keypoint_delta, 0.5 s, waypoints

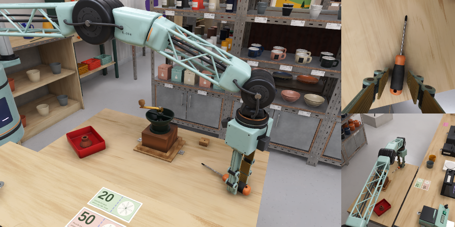R 236 588 592, 0 100 0, 74 0 68, 50. Base. Camera 1417, 1 49 87, 100 -2 0

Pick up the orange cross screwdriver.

R500500500537499534463500466 B500500500
